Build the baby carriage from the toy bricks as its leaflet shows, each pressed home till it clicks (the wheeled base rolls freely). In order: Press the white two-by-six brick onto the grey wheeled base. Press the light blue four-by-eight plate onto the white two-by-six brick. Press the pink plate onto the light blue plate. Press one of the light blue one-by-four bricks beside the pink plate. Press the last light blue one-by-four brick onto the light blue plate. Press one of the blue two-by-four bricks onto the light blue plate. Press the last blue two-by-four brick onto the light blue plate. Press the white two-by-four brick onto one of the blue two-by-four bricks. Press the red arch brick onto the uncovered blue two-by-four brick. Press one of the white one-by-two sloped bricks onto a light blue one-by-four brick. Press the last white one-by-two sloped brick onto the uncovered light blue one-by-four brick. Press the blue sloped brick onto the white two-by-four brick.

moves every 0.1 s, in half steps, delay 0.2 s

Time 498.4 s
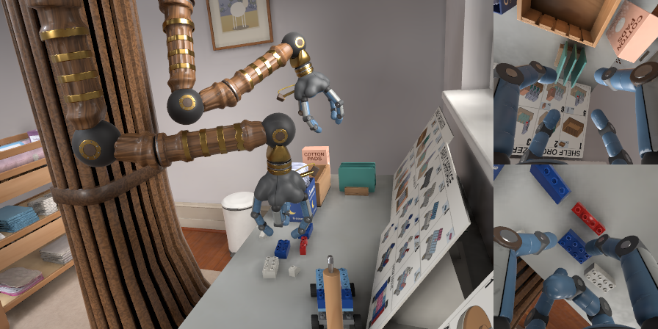C517 R508616470495599514472512405004t500450679i533500679m500474613r467500679e401538458 L560565567532595502434520573080t500550679i550500679m500450679r450500679e442531526

R494528505
R496530506
R496532506
R495524504
R495514502
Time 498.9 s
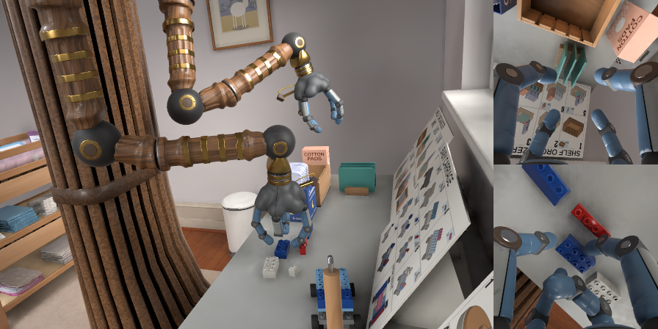C517 R507623471495599514472512405004t500450679i533500679m500474613r467500679e401538458 L560565567532595502434520573080t500550679i550500679m500450679r450500679e442531526

hold
Ri501501501
Ri502501501
Ri503502501
Ri502501501r507500501
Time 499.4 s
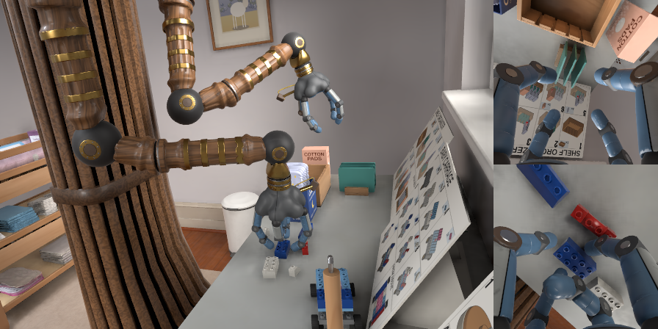C517 R507625471496599514472512405004t500450679i532500679m500474613r467500679e401538458 L560565567532595502434520573080t500550679i550500679m500450679r450500679e442531526

Ri493501501
Ri493501500r507500500
Rr507500500
Ri497500500r507500500
Rr507500500
Ri497500500r508500500
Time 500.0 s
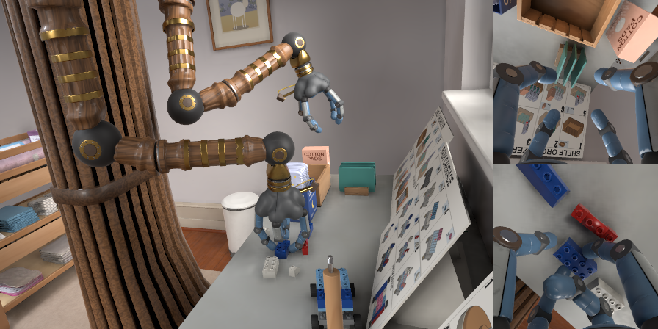C517 R507626471495599514472512405004t500450679i526501679m500474613r476500680e401538458 L560565567532595502434520573080t500550679i550500679m500450679r450500679e442531526

Ri496500499
Ri495501499r510499498
Ri494501499r514499494
Rr516499492
Ri492500499
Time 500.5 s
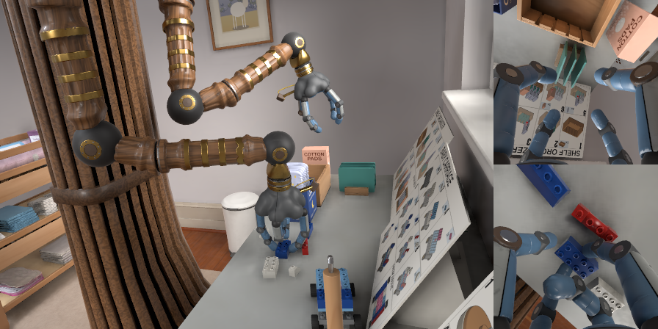C517 R507625471495599514472512405004t500450679i527501681m500474613r480500683e401538458 L560565567532595502434520573080t500550679i550500679m500450679r450500679e442531526

hold
R497504503500498500500
R500490504499496498500
R503474507500490496500
R510464507499476487500
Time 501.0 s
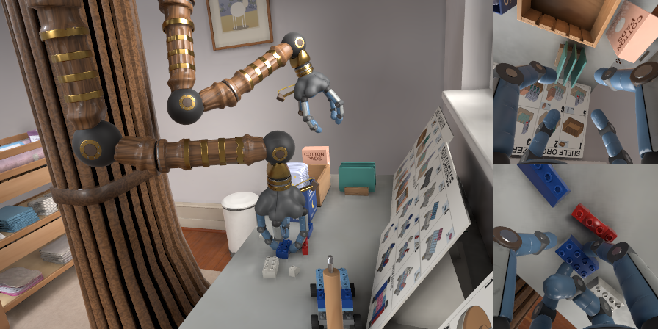C517 R507624471495599514473512405004t500450679i529501684m500474613r482499681e401538458 L560565567532595502434520573080t500550679i550500679m500450679r450500679e442531526

R516460502495460480500
R520460482491448475500
R523460459486442473500
R526464440482440475500
R525468429481440478500
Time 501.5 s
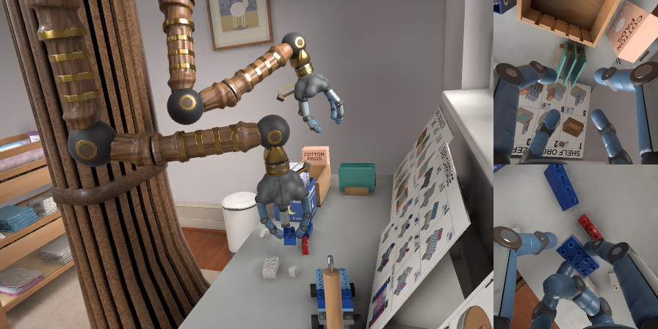C517 R512613469507599510508509401004t500450679i530501684m500474613r484499681e396538460 L560565567532595502434520573080t500550679i550500679m500450679r450500679e442531526

R527470422480438485500
R526470421477436493500
R528472422480436505500
R530476421482438514500
R529484423486440524500
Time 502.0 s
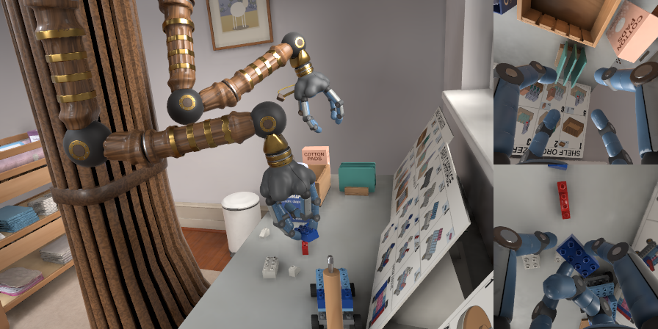C517 R520604448518598500563489423004t500450679i530501684m500474613r484499681e399538458 L560565567532595502434520573080t500550679i550500679m500450679r450500679e442531526

R526492427489442529500
R523500435493448529500
R518508446497456528500
R513512459499466522500
R507512471500476515500
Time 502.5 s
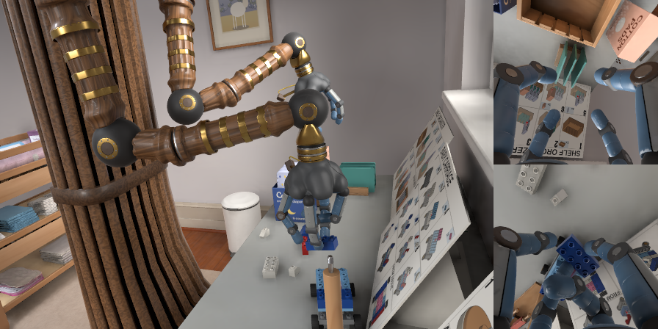C517 R528601427497600495594502467004t500450679i530501684m500474613r484499681e422536447 L560565567532595502434520573080t500550679i550500679m500450679r450500679e441531526

R503510483500486509500
R501506493500492504500
R499504498
hold
hold
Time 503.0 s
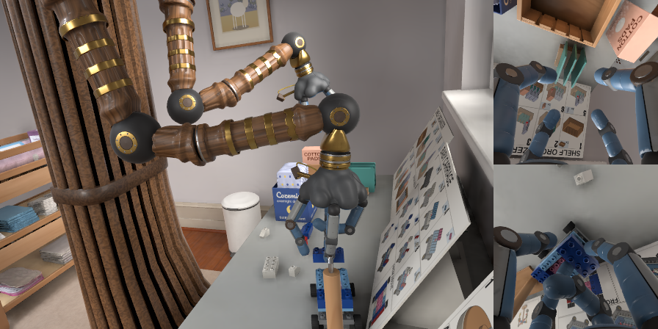C517 R529603421486599494598512484004t500450679i530501684m500474613r484499681e429534443 L560565567532595502434520573080t500550679i550500679m500450679r450500679e441531526

hold
R498496495510496498500
R499492487521494497500
R498502486523494497500
R498512490518494496500
R498512496
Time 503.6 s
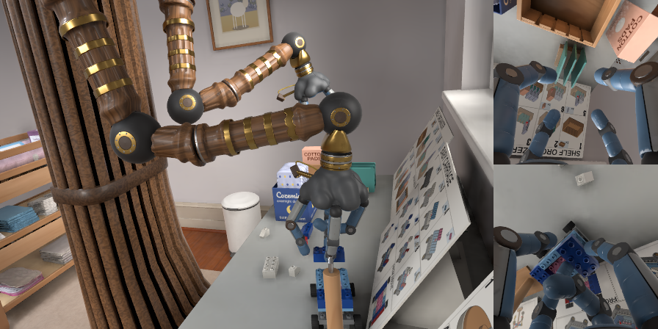C517 R530602420488599503598512488004t500450679i530501684m500474613r484499681e429534442 L560565567532595502434520573080t500550679i550500679m500450679r450500679e441531526

R498506501503500501500
hold
hold
R499512507491498500500
R500520511483498501500
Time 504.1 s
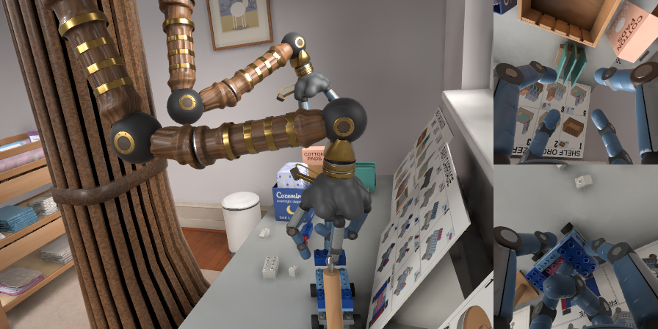C517 R530604419488599509599513490004t500450679i530501684m500474613r484499681e430534441 L560565567532595502434520573080t500550679i550500679m500450679r450500679e441531526

R499522507487500501500
R498520501
R496516500
R497512499
R497510499
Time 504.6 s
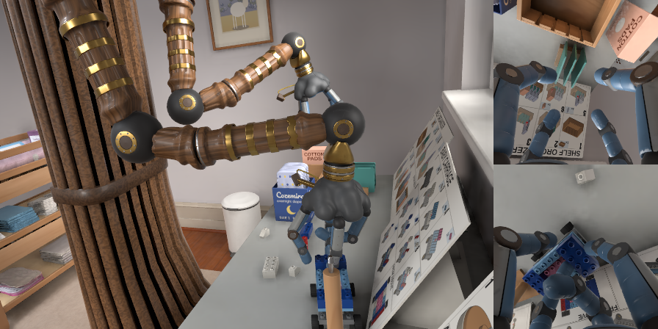C517 R530608420487599501599513489004t500450679i530501684m500474613r484499681e429534442 L560565567532595502434520573080t500550679i550500679m500450679r450500679e441531526

R498508501
R496506502
R496506502
hold
hold
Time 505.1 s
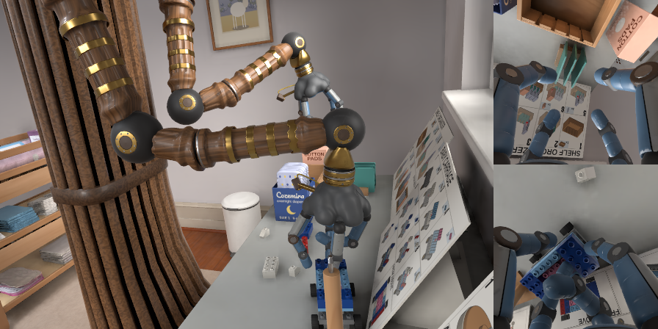C517 R530610420487599501599513489004t500450679i530501685m500474613r484499681e429534442 L560565567532595502434520573080t500550679i550500679m500450679r450500679e441531526

Ri509500501r493500501
Ri507500500
Ri507499500r493501501
Ri507500499r493501500
Ri503500500r493502500
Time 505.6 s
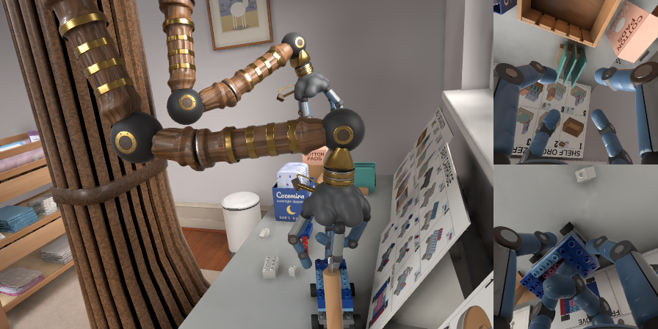C517 R530610420487599501599513489004t500450679i536501685m500474613r481498680e429534442 L560565567532595502434520573080t500550679i550500679m500450679r450500679e441531526

Ri501500500r493502500
R498504501i499500500r493502500
Rr493502500
Rr493502499
Rr491502500
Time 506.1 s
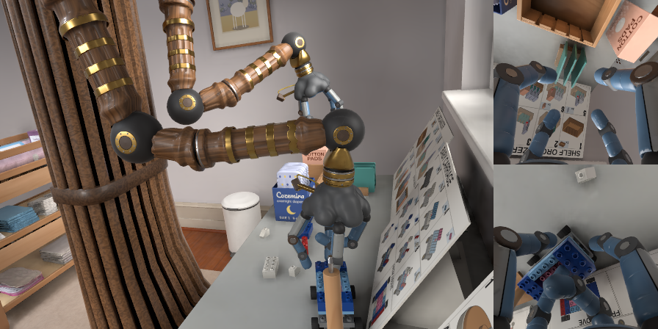C517 R530610420487599501599513489004t500450679i539501684m500474613r473499679e429534442 L560565567532595502434520573080t500550679i550500679m500450679r450500679e441531526

Rr488502502
Rr486500504
Rr488499504
R496504502r493498503
R496500502r499497502
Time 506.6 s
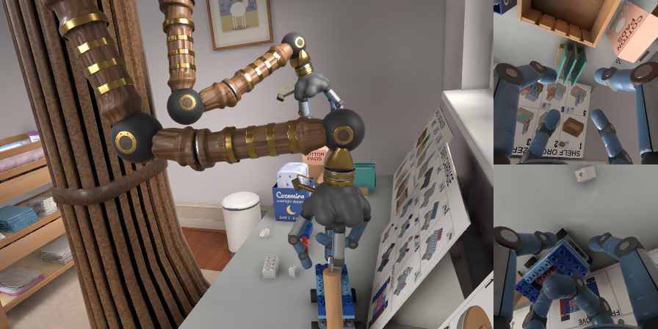C517 R530610420488599501599512489004t500450679i539501684m500474613r459500680e429534442 L560565567532595502434520573080t500550679i550500679m500450679r450500679e441531526

R498492501r505497502
R501476502r508498501
R503462501i501500498r505501498
R503462501i505499499r497503498
R503470501i507499499r494503499
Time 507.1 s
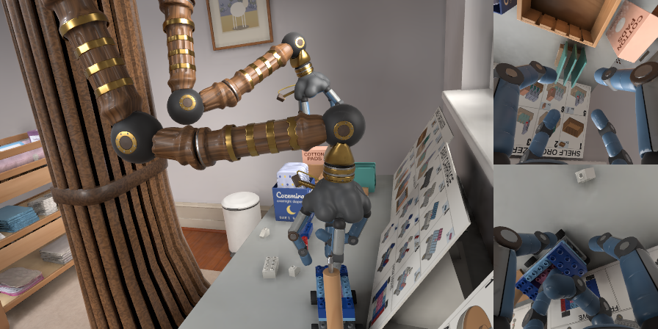C517 R530605420488599501599512489004t500450679i539501684m500474613r461497683e430534442 L560565566531595502434520573080t500550679i550500679m500450679r450500679e441531526

R500482500i505499498r497502498e560476467
Ri502500498
Ri499500498
Ri498500498
Ri498500498
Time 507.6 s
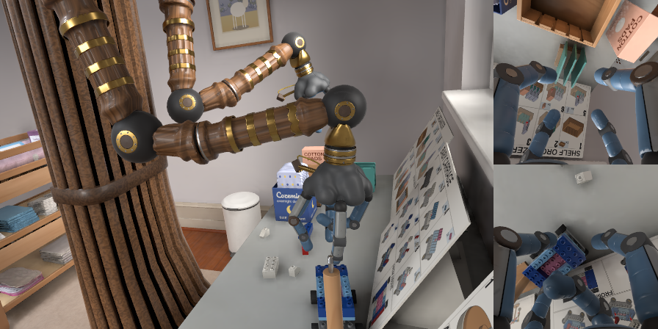C517 R531599420488599501599512489004t500450679i544500681m500474613r458500680e430534441 L560565567532595502434520573080t500550679i550500679m500450679r450500679e441531526

R498498501
R499490503
R494488505499502494500
R488490508498504486500
R486500508496504482500
R487510510498504486500
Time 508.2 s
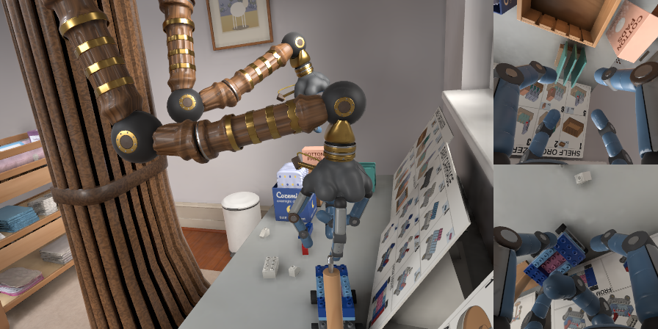C517 R531597420491600501599509488004t500450679i542500679m500474613r458500679e427535443 L560565566531595502434520573080t500550679i550500679m500450679r450500679e441531526

R490512507500502491500
hold
hold
hold
Rt500507500i493500500m500501508r507500500
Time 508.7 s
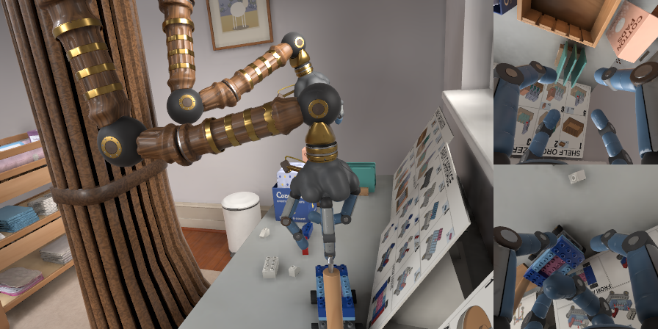C517 R529598421500600500599500485004t500450679i542500679m500474613r458500679e421536446 L560565567532595502434520573080t500550679i550500679m500450679r450500679e441531526

Rt500509504i493500501m500505514r507500501
Rt500509504i493500501m500506514r507500501
Rt500509503i493500501m500507514r507500501
Rt500515499i493500500m500507513r507500500
Rt500518497i493500500m500508513r507500500
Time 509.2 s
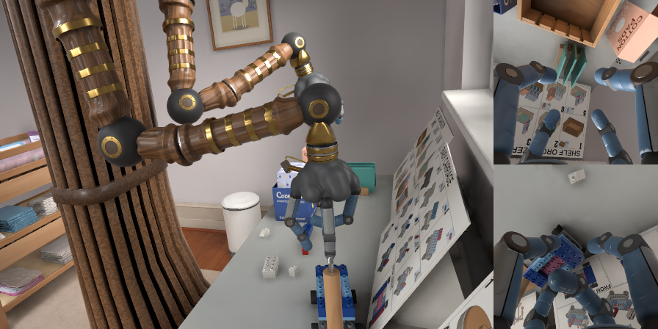C517 R529598421500600500599500485000t500460683i535500680m500479627r465500681e421536446 L560565567532595502434520573080t500550679i550500679m500450679r450500679e441531526

Rt500517496i493500500m500509513r508500500
Rt500510497i493500500m500510512r508500499
Ri492500499m500510512r510500498
Ri492500498m500510511
Rm500507509
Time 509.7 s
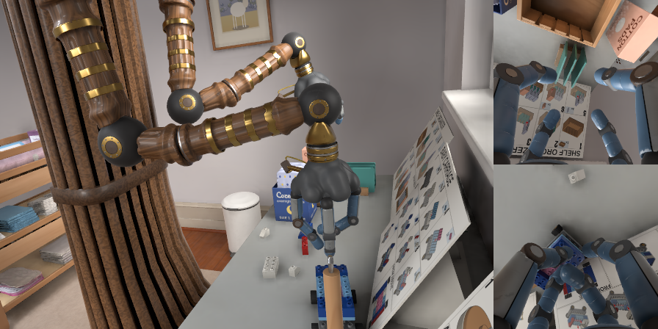C517 R529598421500600500599500485000t500482679i524500680m500492648r477500680e421536446 L560565567532595502434520573080t500550679i550500679m500450679r450500679e441531526

Rm500505507
Rm500504506
R498502495i499500500m500504505
R497502488m500504505
R496502482m500503505
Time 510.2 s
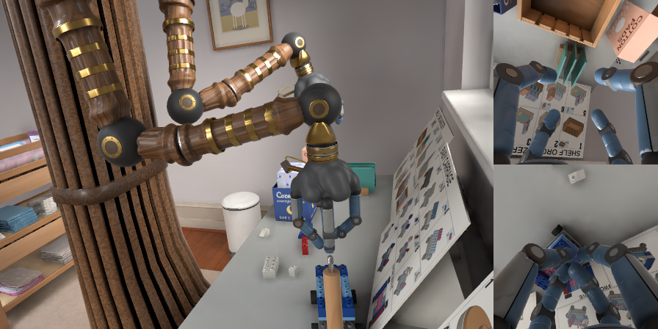C517 R529598421500600500599500485000t500483679i518500679m500502661r483500679e421536446 L560565567532595502434520573080t500550679i550500679m500450679r450500679e441531526

R495502478m500503504
R494502481m500503504
R494504487m500503504
R498512495m500503504
R497518499m500503504
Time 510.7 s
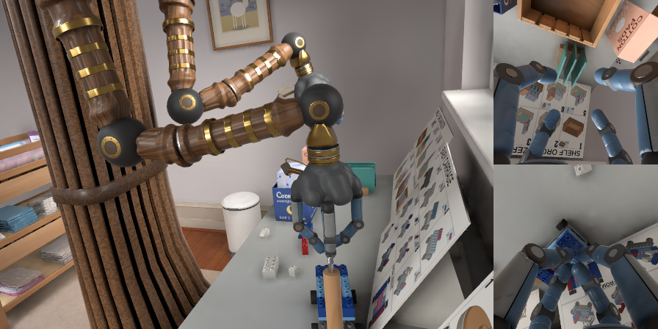C517 R529598416500600501599500485004t500483679i517500679m500507668r483500679e421536445 L560565566532595502434520573080t500550679i550500679m500450679r450500679e441531526

R496520502m500504504
R496520502m500504504
R499520503m500504504
R499520503m500504504
R496520502m500504503
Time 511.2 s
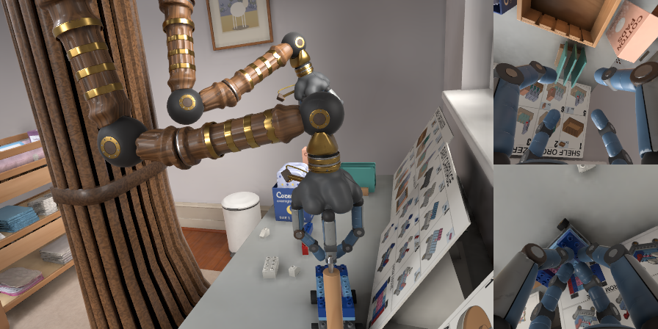C517 R528602415500600501599500485010t500483679i517500679m500513675r483500679e421536445 L560565567532595502434520573080t500550679i550500679m500450679r450500679e441531526

R496520502m500502502
R498518501
R498518501
R496524502
R496532502t500499501m501502501
